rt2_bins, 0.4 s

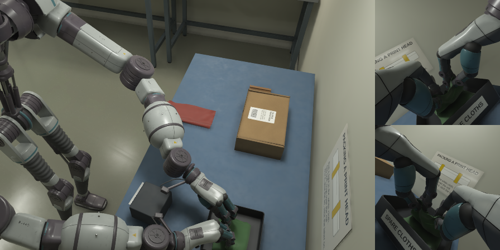R 930 -286 910, 51 26 -82, 73 38 57, 0, tips 25 67 145, 31 82 158, 5 70 156. L 920 -212 916, 54 -19 -82, -78 27 -57, 0, tips 23 -57 149, 31 -74 156, 6 -70 155. Base. Camera 950 -733 1939, -20 65 -74, 96 29 0

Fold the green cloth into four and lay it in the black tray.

0 123 128 128 128 128 129 255 128 128 128 128 128 128 128 128 128 123 128 129 128 128 130 255 128 128 128 128 128 128 128 128 128 128 128 128
